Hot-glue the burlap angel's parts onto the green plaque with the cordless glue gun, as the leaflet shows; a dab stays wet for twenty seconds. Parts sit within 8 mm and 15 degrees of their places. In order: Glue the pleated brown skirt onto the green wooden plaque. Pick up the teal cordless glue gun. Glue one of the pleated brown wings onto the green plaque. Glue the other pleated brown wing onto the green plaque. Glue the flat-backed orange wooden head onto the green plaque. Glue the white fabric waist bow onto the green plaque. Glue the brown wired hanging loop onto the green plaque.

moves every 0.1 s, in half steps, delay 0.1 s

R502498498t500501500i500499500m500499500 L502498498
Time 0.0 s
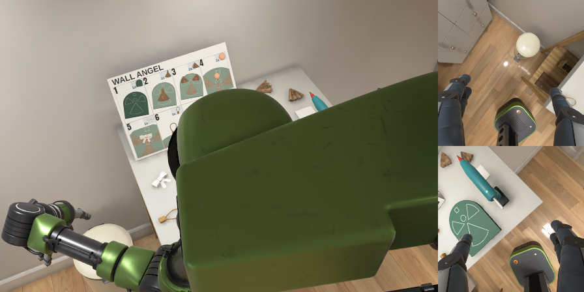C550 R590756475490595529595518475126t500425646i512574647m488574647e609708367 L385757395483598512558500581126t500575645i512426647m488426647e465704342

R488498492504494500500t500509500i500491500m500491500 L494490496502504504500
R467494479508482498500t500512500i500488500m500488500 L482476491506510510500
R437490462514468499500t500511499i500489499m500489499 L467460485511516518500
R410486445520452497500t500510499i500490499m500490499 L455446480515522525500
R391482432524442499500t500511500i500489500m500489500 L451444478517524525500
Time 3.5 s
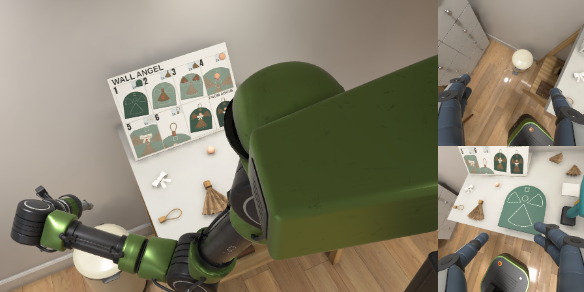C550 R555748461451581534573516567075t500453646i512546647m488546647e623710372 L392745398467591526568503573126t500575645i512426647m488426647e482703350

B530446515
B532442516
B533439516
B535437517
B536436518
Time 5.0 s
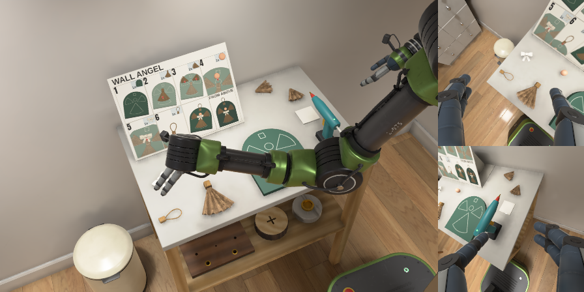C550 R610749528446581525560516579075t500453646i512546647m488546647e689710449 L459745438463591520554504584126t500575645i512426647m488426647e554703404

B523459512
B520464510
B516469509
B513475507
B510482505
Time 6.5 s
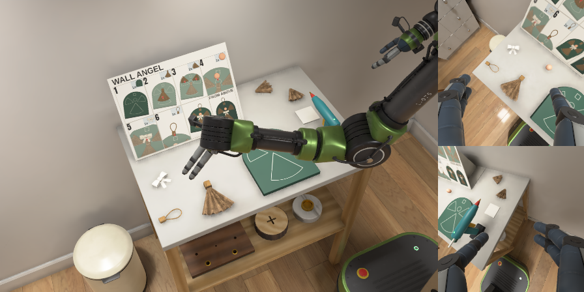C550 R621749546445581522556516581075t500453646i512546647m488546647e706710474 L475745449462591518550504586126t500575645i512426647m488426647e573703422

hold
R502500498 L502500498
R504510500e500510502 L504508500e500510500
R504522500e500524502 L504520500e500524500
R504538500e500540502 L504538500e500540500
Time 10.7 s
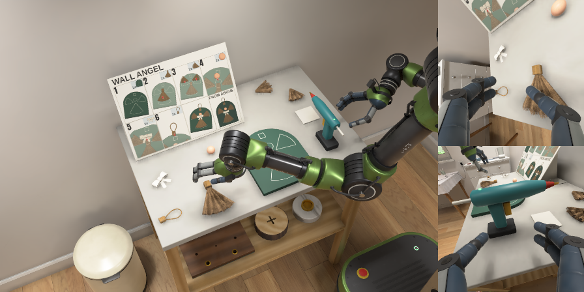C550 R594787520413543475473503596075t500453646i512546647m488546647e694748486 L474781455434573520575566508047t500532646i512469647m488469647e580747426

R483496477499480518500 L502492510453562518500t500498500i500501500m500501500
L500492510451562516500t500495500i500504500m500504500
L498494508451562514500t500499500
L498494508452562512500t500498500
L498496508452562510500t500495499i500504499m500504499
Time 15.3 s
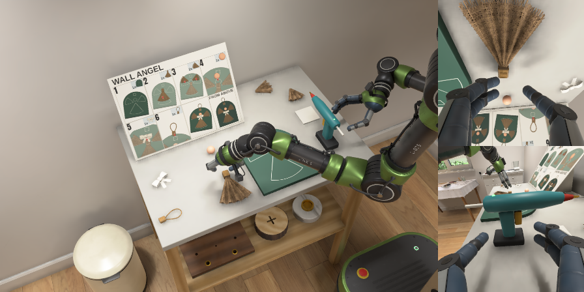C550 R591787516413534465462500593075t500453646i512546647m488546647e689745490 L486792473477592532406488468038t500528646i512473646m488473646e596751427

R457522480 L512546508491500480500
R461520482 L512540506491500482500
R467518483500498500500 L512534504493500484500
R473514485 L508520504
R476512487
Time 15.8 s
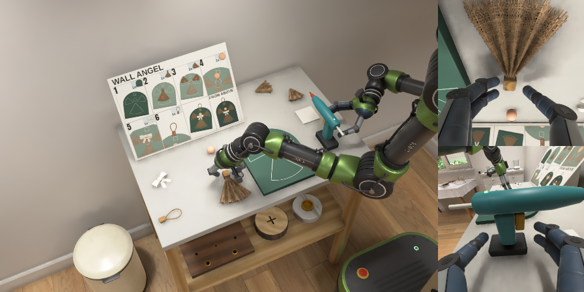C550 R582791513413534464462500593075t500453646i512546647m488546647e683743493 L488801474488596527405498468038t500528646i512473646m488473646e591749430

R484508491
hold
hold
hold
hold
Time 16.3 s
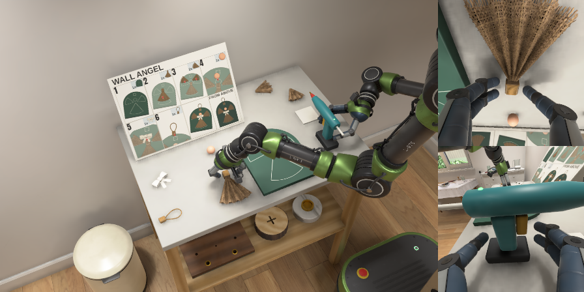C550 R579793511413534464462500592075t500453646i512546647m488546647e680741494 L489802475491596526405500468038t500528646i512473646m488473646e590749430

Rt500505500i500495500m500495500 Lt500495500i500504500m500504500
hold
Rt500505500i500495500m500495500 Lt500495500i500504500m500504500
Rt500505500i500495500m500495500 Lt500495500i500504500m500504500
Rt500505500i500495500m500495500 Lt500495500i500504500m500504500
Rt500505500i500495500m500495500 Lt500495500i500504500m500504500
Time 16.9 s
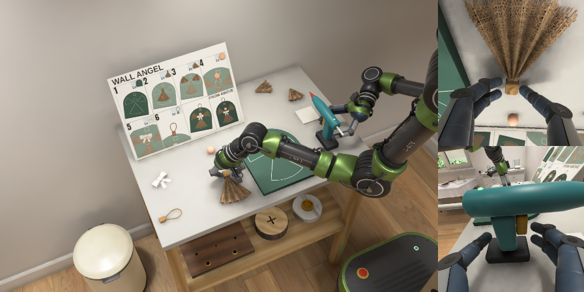C550 R579793511413534464462500592062t500460646i512539647m488539647e680741494 L489802475491596527405500468026t500521646i512478646m488478646e590749430

Rt500505500i500495500m500495500 Lt500495500i500504500m500504500
Rt500505500i500495500m500495500 Lt500495500i500504500m500504500
Rt500505500i500495500m500495500 Lt500499500i500501500m500499500
Rt500505500i500495500m500495500 Lt500496498i500502499m500502499
Rt500505500i500499500m500495500 Lt500493497i500504498m500505498
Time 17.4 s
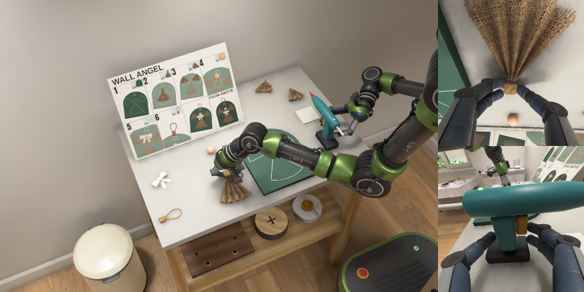C550 R579793511413534464462500592048t500467646i512533647m488532647e680741494 L489802475491596527405500468020t500518646i512481647m488481647e590749430

Rt500505500m500495500 Lt500491496i500506498m500507498
R502498498t500500499m500495500 Lm500507498
Rt500499500m500495500 Li500506498
Rm500495500 Lt500493498i500507498
Rm500495500 Lm500507498
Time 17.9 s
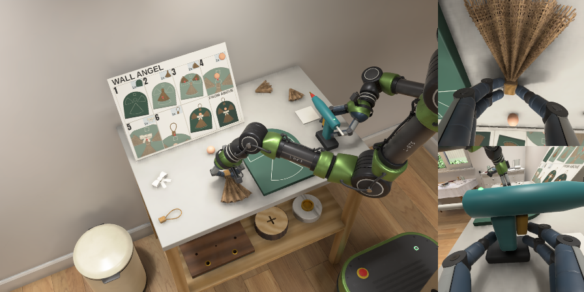C550 R579793511413534464462500592044t500469646i512533647m488525647e680741494 L489802475491596527405500468017t500515645i512482646m488481646e590749430

Rm500495500
Rm500495500
Rm500495500
Rm500495500
Rm500495500
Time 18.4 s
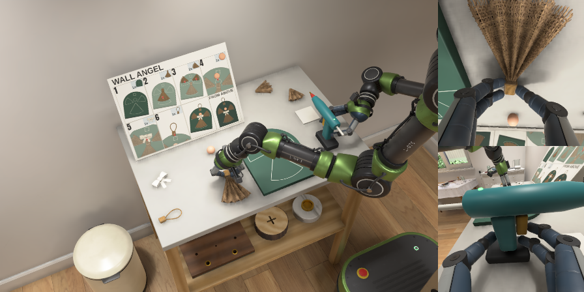C550 R579793511413534464462500592040t500468646i512533647m488518647e680741494 L489802475491596527405500468016t500515645i512483646m488482646e590749430

Rm500495500
Rt500501500m500499500
Rt500505499i500497500m500497499
Rt500508498i500494499m500495498
Rt500509498i500493499m500493497
hold
Rt500509498i500492498m500492497
Ri500492499
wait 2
R502474498498500500500 L502474498
R500450496494502500500 L508450498498502502500
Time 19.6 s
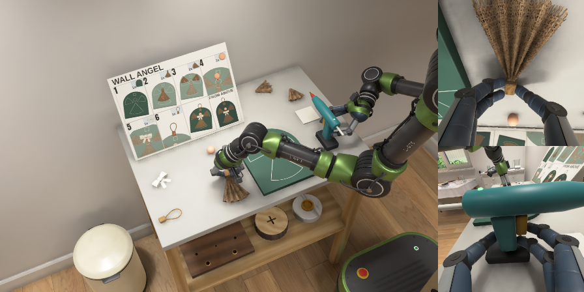C550 R579793511413534464462500592036t500470645i512532647m488515647e680741494 L489802475491596527405500468014t500514645i512483646m488483646e590749430

R493426486480502499500 L532422501490506508500
R487416471464504501500 L564410504479508513500
R479410461454504500500 L602414508481504515500
R478412455450504500500 L630428511489498514500
R479424461456502500500 L648446512502490508500
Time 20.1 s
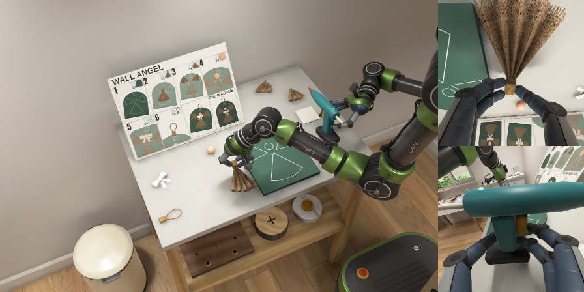C550 R576779507413528460464517592036t500470645i512532647m488515647e681743491 L498788476485597519405491471014t500514645i512484646m488483646e596750429

R485442467464502501500t500508499i500494499m500493498 L656456512510484502500
R491462480476500501500 L654464512514484497500
L646468512512486490500
L622476511508488488500
R502496498 L596480508504492488500
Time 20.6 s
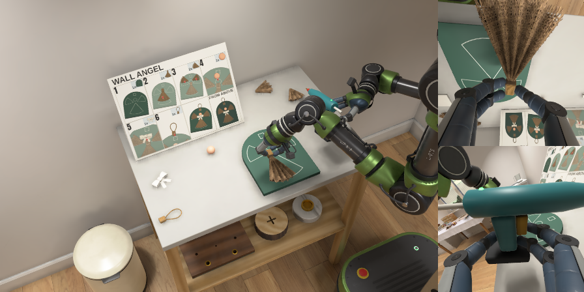C550 R573770502412520456465535587036t500471646i512532647m488515647e681743490 L527780478483596523408492462013t500514645i512484646m488483646e614752418

L560488504
L534494501502498494500
hold
hold
hold
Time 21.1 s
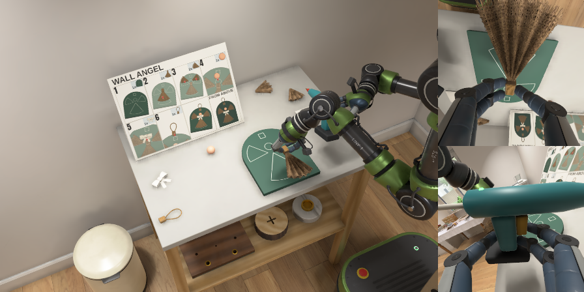C550 R573770502412520456464535586036t500471646i512532647m488515647e681743490 L537778479486596524409497459013t500514645i512484646m488484646e618751414

hold
B500503497
B499513490
B497528480
B496542470
B496551462
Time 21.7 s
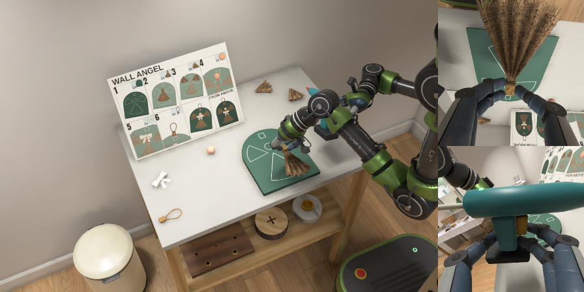C550 R572770503411519458467535587036t500471646i512532647m488515647e678743487 L535778481487596524408497462013t500514645i512484646m488484646e613751413

B496556458
B496557457
B497554460
B497545466
B498533474
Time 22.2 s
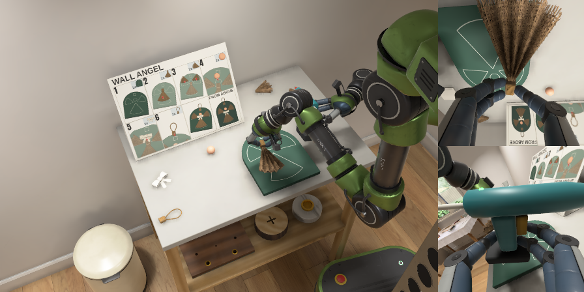C550 R557770504406520472480535591036t500471646i512532647m488515647e662743473 L517779487491596526403498476013t500514645i512484646m488484646e586751409

B498519485
hold
hold
hold
hold
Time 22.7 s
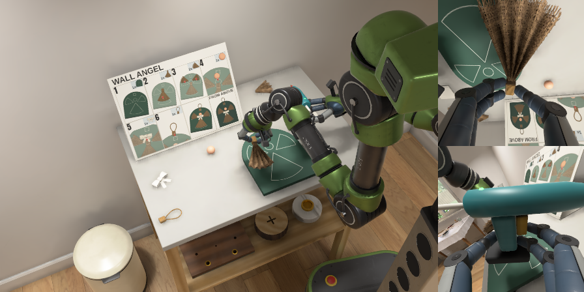C550 R554770505405520476484535592036t500471646i512532647m488515647e656743469 L513778491492596526402497481012t500514645i512484646m488484646e577751409

hold
hold
hold
hold
hold
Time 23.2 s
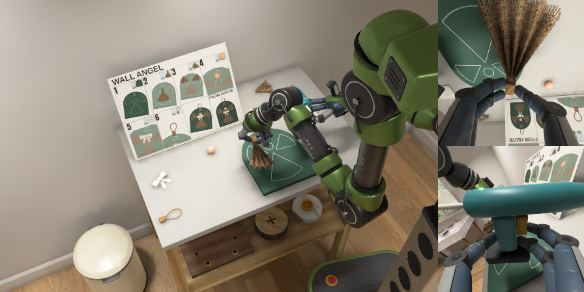C550 R553770505405520476484535592036t500471646i512532647m488515647e656743469 L513779490493596526402498481012t500514644i512484646m488484646e577751409

L490482496502504506500
R500498496498500500500 L472466493504510510500
R489496480490504500500 L448444490505518516500
R476496457480508499500 L434430487507522518500
R459496426464514499500 L427420485509524518500
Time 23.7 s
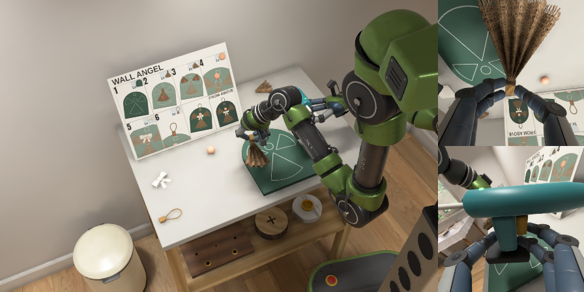C550 R553770505405519476485537592036t500471646i512532647m488515647e656743469 L509775490490595528401494485012t500513644i512484646m488484646e578751409

R448496404452518498500 L427420485509524516500t500496499i500505498m500505498
R440496386442522498500 L437430486510520512500
R437494378436522498500 L448444488508516510500
R433494375434524495500 L468464493
R433496375434522493500
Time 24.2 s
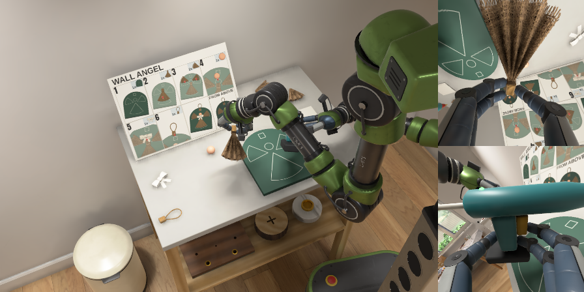C550 R543769487403515483496563578036t500471646i512532647m488515647e659747456 L496761488485592535401485499012t500514645i512485645m488485645e576752414

R436500381436522490500
R444506394442518488500t500507498i500492498
R457512414452514488500 L502496498
R468516437464510491500
R483514461478506493500
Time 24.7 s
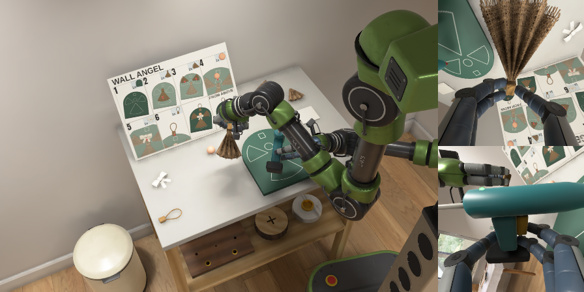C550 R530770466402516490509589545036t500471645i512532647m488515647e661749446 L493759488485592537401483501012t500514645i512485645m488485645e575752415

hold
hold
hold
hold
R504512498
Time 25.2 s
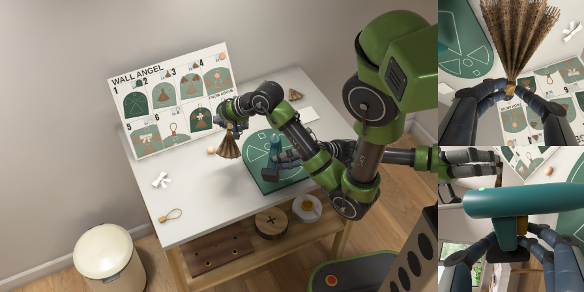C550 R528772461402518491513592536036t500471645i512532647m488515647e661750444 L493758488485592536401483500012t500514645i512485645m488485645e575752415

R506526500
R506526500
hold
hold
hold
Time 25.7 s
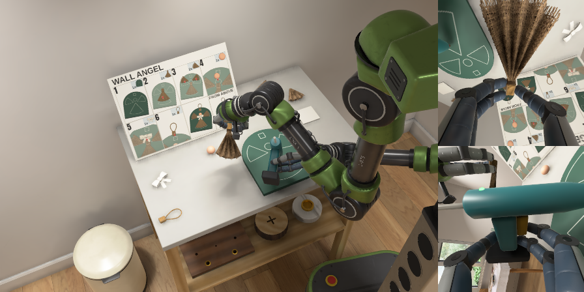C550 R528776461402518491513592536036t500471645i512532647m488515647e660749445 L493758488485592536401483500012t500514645i512485645m488485645e575752415

R502498498
hold
Rt500510498i500490498m500490496
Rt500519494i500483496m500483493
Rt500530488i500474492m500475488
Rm500474488
Rt500529488m500472486
Rm500470486
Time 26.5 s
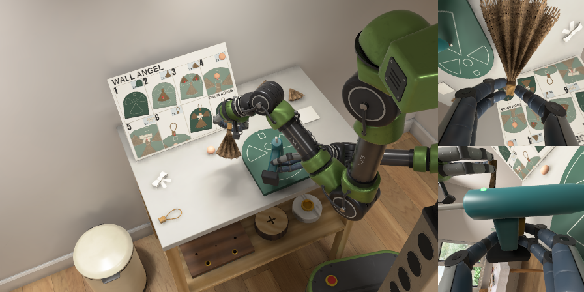C550 R528776461402518491513592536030t500474644i512526646m488516647e660749445 L493758488485592536401483500012t500514645i512485645m488485645e575752415

hold
hold
Rt500523492i500485495m500477490
Rt500517495i500490497m500481493 Lt500495498i500504499m500503500
Rt500513497i500492498m500484494
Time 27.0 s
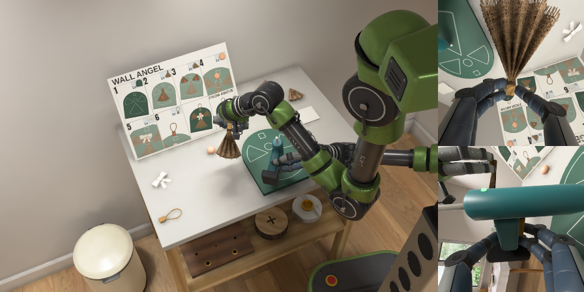C550 R528776461402518491513592536030t500474644i512526646m488516647e660749445 L493758488485592537401483500012t500514645i512485645m488485645e575752415

R502494498t500511498i500493499m500485495
R506472500502502500500t500510498i500492498m500487495 Lm500505499
R516448503504502500500t500509498i500492498m500488496
R554444514512504502500t500508498i500492498m500489496
R597458522520504505500t500507499
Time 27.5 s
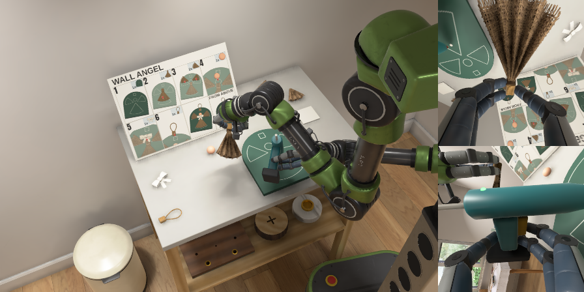C550 R529772462402518492514592537034t500473645i512531647m488516647e662750444 L493759488485592537401483500012t500514645i512485645m488485646e575752415

R636488515528504507500m500488496
R654512502532504507500t500507499i500492498
R659530480532504507500m500489496
R658536462530502507500m500490496 L506502498
R656534446528502509500 L522514503500494500500
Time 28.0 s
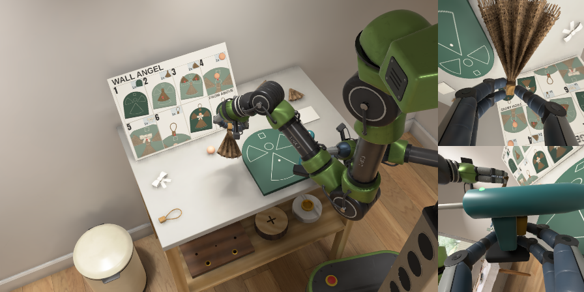C550 R555771463401516498512584553035t500471646i512531646m488515647e682752436 L494758488485592537401483500012t500514645i512485645m488485646e575752415

R653530432524500509500 L544532508500488500500
R649526422520498507500i500493498 L574554513502478498500
R645524413514496507500 L597572518504470496500
R640528407502492502500 L615584520506464492500
R626536405488488498500 L621590521506462490500
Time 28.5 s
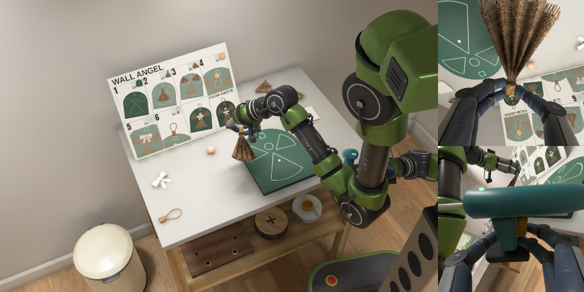C550 R584777450401511499508576564035t500471646i512531646m488515647e705747423 L505767490482592535402485489012t500514645i512485645m488485646e579751409

R589552419468484489500 L619588521511460486500
R548568438451478482500 L611586520513462484500
R505572464439476476500 L591576515513468484500
R479568483437474476500 L568562513511476486500
R466554495445478478500 L540540506
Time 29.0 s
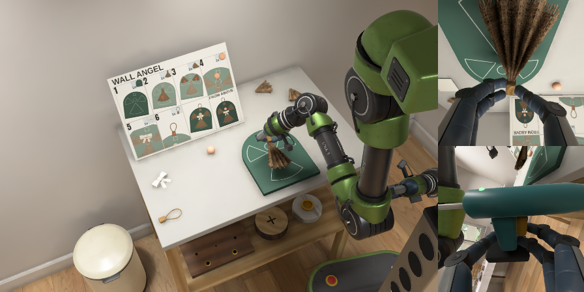C550 R597790436404519480510591540035t500471646i512531646m488515647e712745419 L528785494481591537407495463012t500514645i512485645m488485646e578750398

R468540499457482482500
R478522499 L508508500502498496500
R488510500486494493500
hold
hold
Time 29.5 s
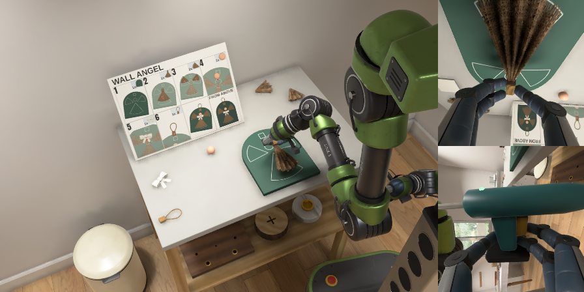C550 R592795436407521469515596522035t500471646i512531646m488515647e706747423 L530788495482591538408499460012t500514645i512485645m488485646e577750398

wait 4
R500500498 L500498500
L498500500
hold
R500500500 L500500500
hold
Lt500495499m500505498
hold
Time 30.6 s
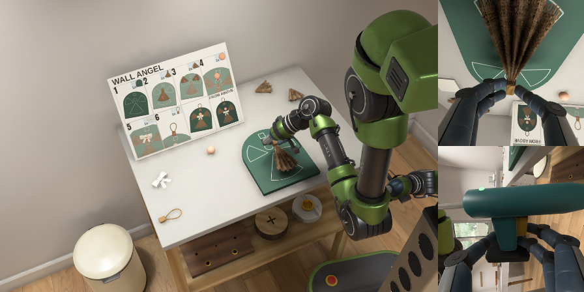C550 R592796436408522469515596522035t500471646i512531646m488515647e705748423 L530788495482591538408499460012t500514645i512485645m488485646e577750398

L500500498
L500512498494500498500
L498526500490500496500
L498534500486500493500
L498538500486500493500
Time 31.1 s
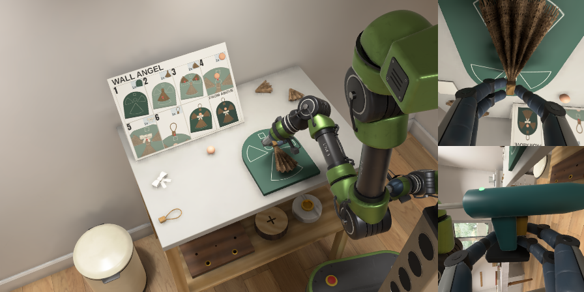C550 R592796436408522469515596522035t500471646i512531646m488515647e705748423 L530790495483592536408499460011t500514645i512485645m488485646e577750399

L498534500486500493500
L498530500488500494500
R500498498 L498526500488500494500
L498522500490500494500
hold
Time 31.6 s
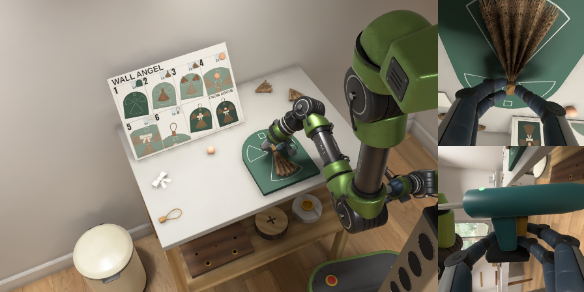C550 R592796436408522469515596522035t500471646i512531646m488515647e705748423 L529797495488595528408500460011t500514645i512485645m488485646e576751403

L500508498
hold
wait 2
Lt500496498
Lt500499500i500501500m500501500
Lt500501500i500499500m500499500
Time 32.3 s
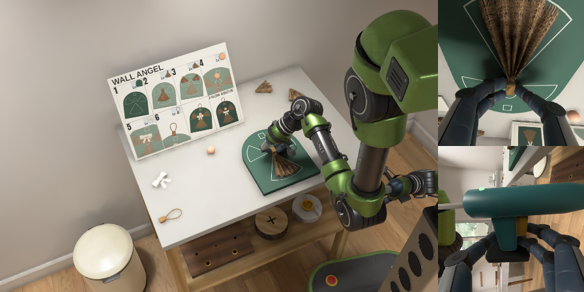C550 R592796436408522469515596522035t500471646i512531646m488515647e705748423 L529798495489596525408500460011t500514645i512485645m488485646e576751405

Lt500502500i500498500m500498500
Lt500503500i500496500m500497500
Lt500504500i500495500m500496500
Li500498500
Lt500504500
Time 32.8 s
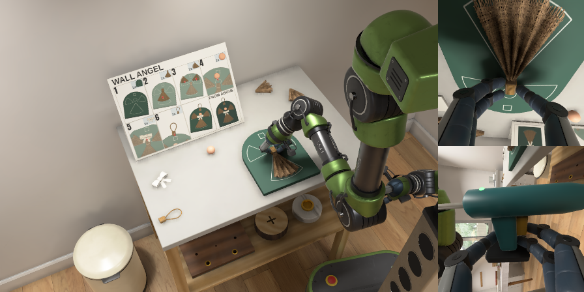C550 R592796436408522469515596522035t500471646i512531646m488515647e705748423 L529798495489596525408500460019t500517645i512481646m488482646e576751405

Lt500503500i500500501
Li500499501
Lm500499501
Lt500501500
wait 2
R508502502498500500500 L502482498t500508500i500492500m500492500
R516504505496500502500i500493499 L502462502t500516500i500483500m500484500
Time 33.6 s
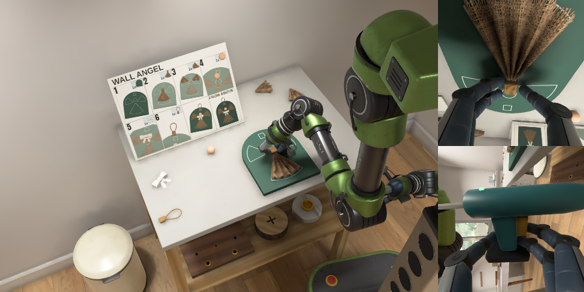C550 R592796436408522469515596522035t500471646i512531646m488515647e705748423 L529798495489596525408500460026t500522646i512480647m488479647e576751405

R520508507494500502500 L499444518502502502500t500516500i500483500m500483500
R520508507494500502500 L498436540506504502500
R514506505 L497448580510508504500
L498464618514510505500t500502500
L498482648514512507500
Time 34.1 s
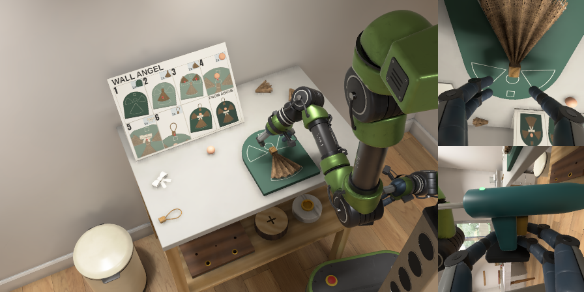C550 R595797437407520468514597519035t500471646i512532646m488515647e704748422 L529788502488595529407500462061t500539646i512462647m488461647e573752413

L500494660510514506500
L502500664506516504500
L502504666500520502500
R502498498 L500508666496524500500
L498510666492530498500
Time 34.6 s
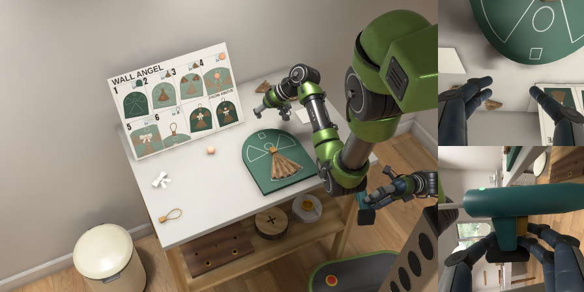C550 R595797437407520468514597518035t500471646i512532646m488515647e704748422 L529788530488593534404499471061t500540646i512461647m488461647e569751433

L498512664490536496500
L498514662490542494500
L500516658494546490500
L500518648498548490500
L502522618502540490500
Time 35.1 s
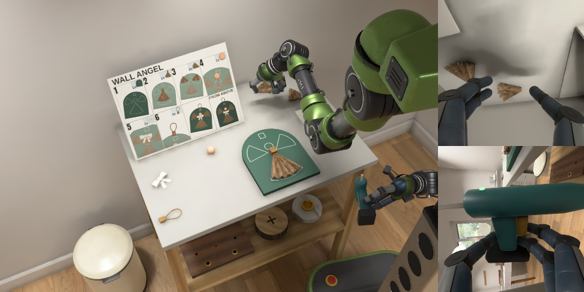C550 R595797437407520468514597518035t500471646i512532646m488515647e704748422 L529791563499596529400500494062t500540646i512461647m488461647e563740463

L501526584504532492500
L500522548
L501514522504510496500
hold
hold
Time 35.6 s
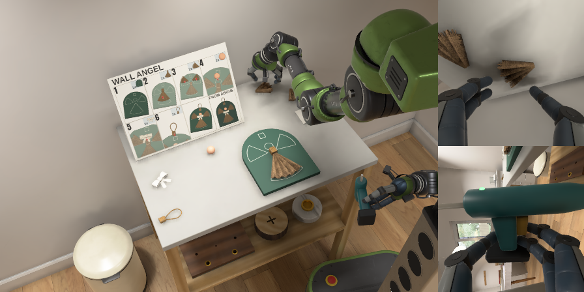C550 R595797437407520468514597518035t500471646i512532646m488515647e704747422 L529795580510595529401506515062t500540646i512461647m488461647e559730477

hold
hold
L500516496
L498532494
L498542492
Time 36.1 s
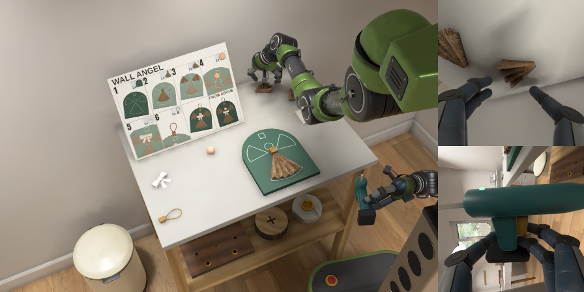C550 R596797437407520468514597518035t500471646i512532646m488515647e704747422 L529797580510595530401506515062t500540646i512461647m488461647e559730477

L498538492
L501524484496500500500
L505512476490500498500
L509502468484500495500
L511496464482500493500
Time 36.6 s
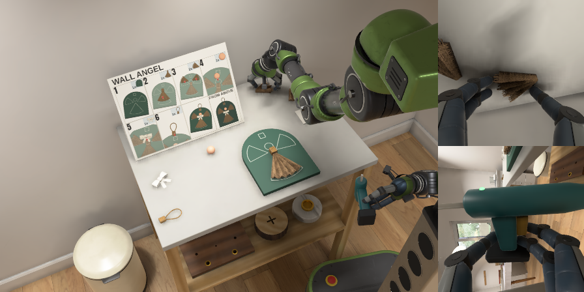C550 R595797437407520468514597518035t500471646i512532646m488515647e704747422 L529803578511596527401507515062t500540646i512461647m488461647e559729477

L513494464482500493500
L517494465482500491500
L519494467484500489500
L525492469484500487500
L527492471487500485500
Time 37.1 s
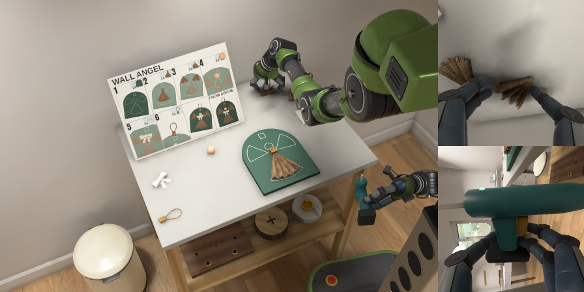C550 R595797437407520468514597518035t500471646i512532646m488515647e704747422 L532802571516597516402514514062t500540646i512461647m488461647e559730477

L529492475487500485500
L531492479489500484500
L531492481491500484500
L527490487493500484500
L518488491494500488500
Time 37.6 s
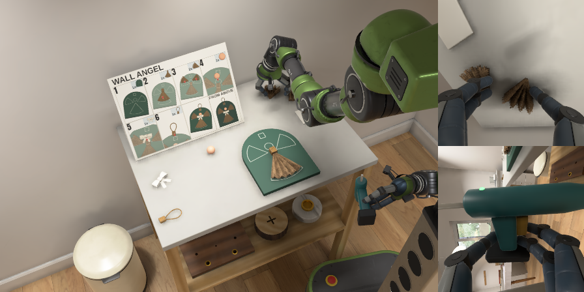C550 R595797437407520468514597518035t500471646i512532646m488515647e704747422 L538801567526596509404525512062t500540646i512461647m488461647e559730476

hold
hold
L502496496500500498500
hold
hold
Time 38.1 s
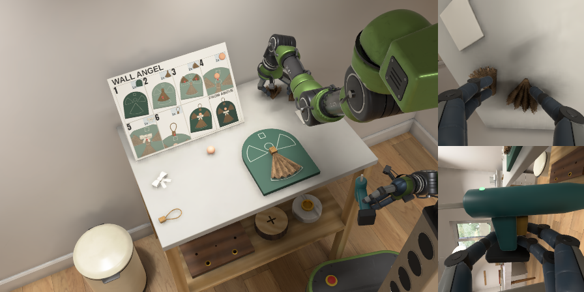C550 R595797437407520468514597518035t500471646i512532646m488515647e704747422 L540800566530595507405530512062t500540646i512461647m488461647e559730477

hold
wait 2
L500476498
L500456500502500502500
L498450506509498516500
L496462512519496531500
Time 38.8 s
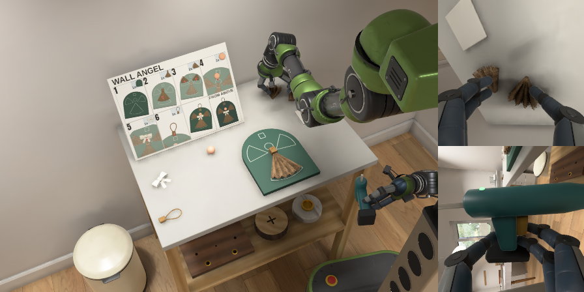C550 R595797437407520468514597518035t500471646i512532646m488515647e704747422 L540796566530595507405529512062t500540646i512461647m488461647e559731476

L491476520522496541500
L489486526524498541500
L489492526521500535500
L493500520517500529500
L498502512511500518500
